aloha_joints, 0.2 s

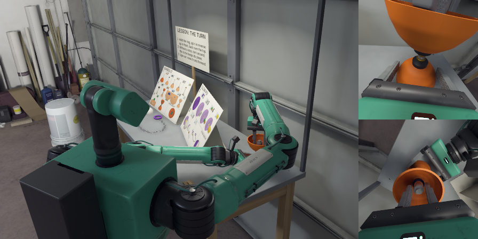R joints 90 19 -83 51 -94 96 -163, 785 -190 136, 0 -1 -100, -25 97 0, 34. L joints 66 5 -81 65 -155 21 43, 780 -185 36, 66 -67 -35, -71 -70 0, 97. Torso joints 600. Base. Camera -468 -586 871, 76 50 -42, 52 -85 -7
[1.146, 0.082, -1.416, 1.139, -2.705, 0.367, 0.748, 0.88, 1.578, 0.334, -1.456, 0.884, -1.646, 1.667, -2.848, 0.31, 0.600, 0.000, 0.000, 0.000]

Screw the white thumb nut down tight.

[1.147, 0.083, -1.418, 1.141, -2.703, 0.369, 0.748, 0.86, 1.577, 0.332, -1.455, 0.878, -1.646, 1.667, -2.843, 0.12, 0.600, 0.000, 0.000, 0.000]
